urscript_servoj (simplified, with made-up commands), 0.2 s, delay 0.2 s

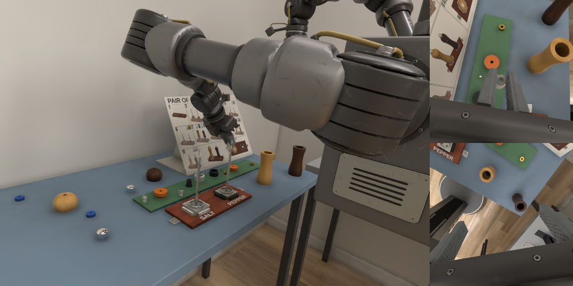R joints 151 28 -123 109 -74 50 -63, 440 -238 385, 0 0 -100, 71 -71 0, 110. L joints 100 10 -110 89 -31 15 -92, 549 -91 140, 0 -64 -76, -100 0 0, 15. Torso joints 729. Camera -19 605 392, 65 -71 -28, -72 -69 9
right: servoj([2.6388, 0.4841, -2.1399, 1.9051, -1.2986, 0.8641, -1.0930])
right: rq_move(0)
left: servoj([1.7494, 0.1810, -1.9144, 1.5606, -0.5482, 0.2594, -1.6078])
left: rq_move(220)
set_torso([0.729])

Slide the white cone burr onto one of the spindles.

left: servoj([1.8506, 0.4338, -1.9362, 1.7573, -0.5708, 0.3507, -1.6727])
left: rq_move(233)
